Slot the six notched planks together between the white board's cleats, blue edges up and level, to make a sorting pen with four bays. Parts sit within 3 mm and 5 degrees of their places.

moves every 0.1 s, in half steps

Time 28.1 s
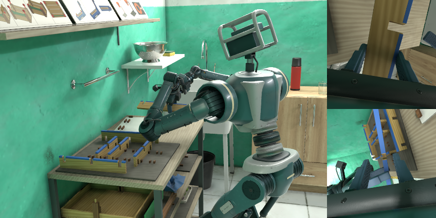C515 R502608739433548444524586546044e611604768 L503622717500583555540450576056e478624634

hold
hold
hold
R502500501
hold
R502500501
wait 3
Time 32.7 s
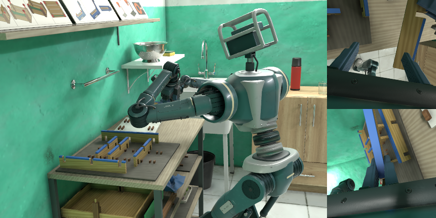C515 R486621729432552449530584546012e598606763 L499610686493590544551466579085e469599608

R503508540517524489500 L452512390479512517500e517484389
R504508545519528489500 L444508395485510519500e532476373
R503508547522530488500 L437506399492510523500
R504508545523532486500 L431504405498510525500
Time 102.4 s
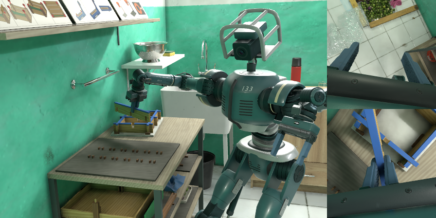C515 R451630738480595526578500563012e526596759 L590611512455583466440500580085e685573554

R500498559502538501500
R501500558500538500500
R502500556500538500500
R501498558502538501500
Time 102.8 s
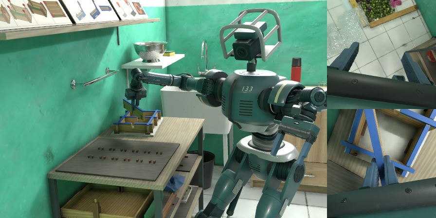C515 R451630748487595529591500542012e526596759 L590611512455583466440500580085e685573554

R501498558502538501500e503488502
R501498558502538501500
R502498556502538501500
R502498556502538501500
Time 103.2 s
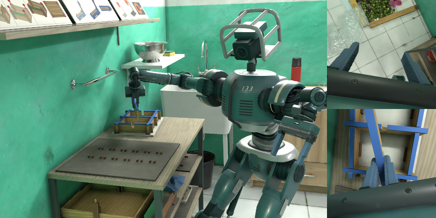C515 R452630762496594533599500512012e525594759 L590611512455583466440500580085e685573554

R502500556502536501500
R502502556500536500500
R501516546500530500500
R502532534502524501500
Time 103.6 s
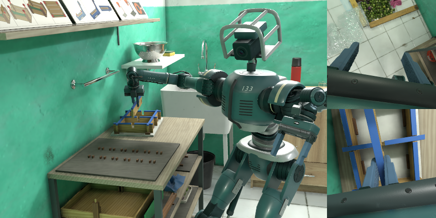C515 R452632772504595532599500488012e523593759 L590611512455583466440500580085e685573554

R501542520502514501500
R502538508
R502524501
R500508500
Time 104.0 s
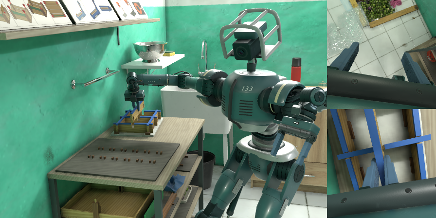C515 R452639774505594532599500484012e524593759 L590611512455583466440500580085e685573554

hold
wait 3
R502508501
R502516501499500502500e506510502
R502520501
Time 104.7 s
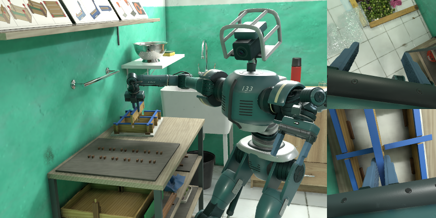C515 R452640774505595532599500484012e524594759 L590612512455583466440500580085e685573554

R500518500
R500520500
R500524500
R500528500
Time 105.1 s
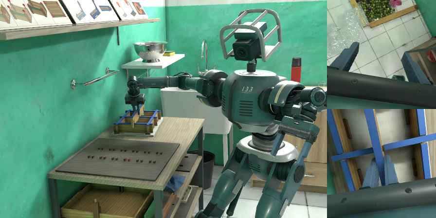C515 R452645774505595532599501484012e525595759 L590611512455583466440500580085e685574554

R500530500
R500530500
R500528500
R500526500
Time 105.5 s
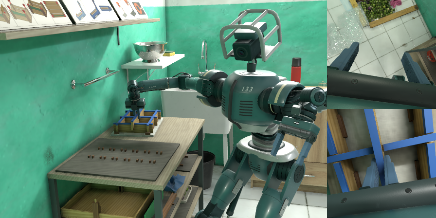C515 R452651774505595532599501483012e524595759 L590611512455583466440500580085e685574554

R501528498
R501526498
R502520501
R500510500
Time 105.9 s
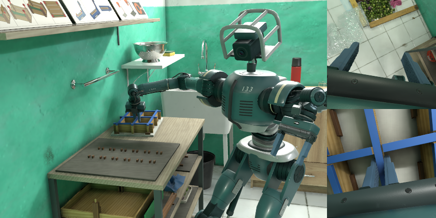C515 R452656774504595532599501483012e524594759 L590611512455583467440500580085e685574554

R500508500498500499500
hold
hold
R502508501500500500517
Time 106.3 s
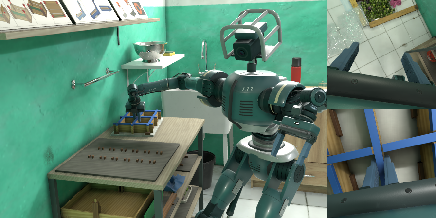C515 R452656774505595532599501483012e524594759 L590612512455583467440500580085e685574554

hold
hold
R500500500
R498496499
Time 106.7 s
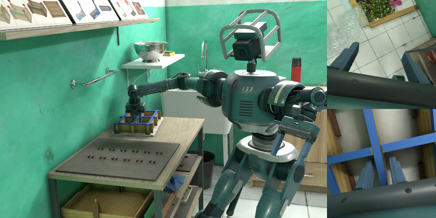C515 R452657774505595532599501483029e524595759 L590611512455583466440500580085e685574554

R497482493e500504500
R497464486e500504500
R498444482e504502500
R498430477e498500499
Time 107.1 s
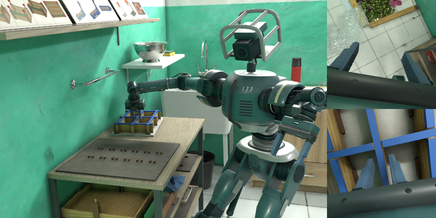C515 R452650772505595532599501484029e524595759 L590611512455583466440500580085e685574554

R503420469
R511416462500500500540
R526420457500500500540e508482505
R537430455500500500539e518472509
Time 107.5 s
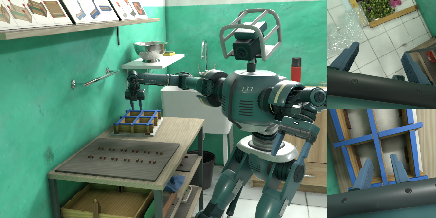C515 R454633765504595532599501484040e525594759 L590612512455583466440500580085e685574554

R544444454e524470511
R543458459e525470509 Le500500500
R534472470e518472505
R526482479e517476504
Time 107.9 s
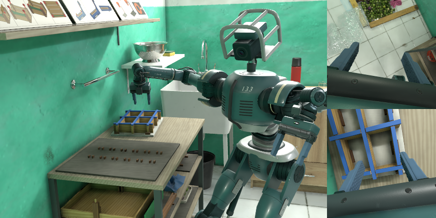C515 R463624757504595532599502484070e530588761 L590612512455583466440500580085e685574554

R512490489
R505496496
hold
hold
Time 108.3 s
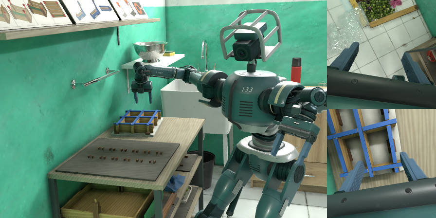C515 R464622755504595532599501484070e531586761 L590611512455583466440500580085e685574554

hold
hold
hold
hold
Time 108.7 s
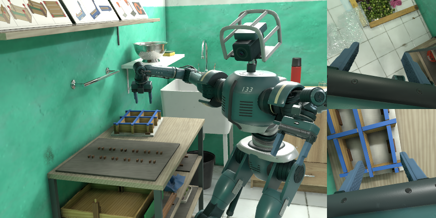C515 R464622755504595532599501484070e531586761 L590611512455583466440500580085e685574554

hold
hold
hold
hold
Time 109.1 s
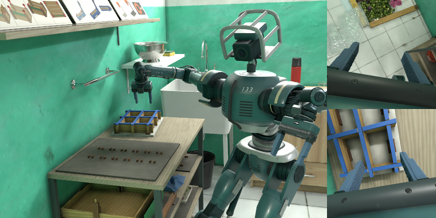C515 R464622755504595532599501484070e531586761 L590611512455583466440500580085e685574554

done
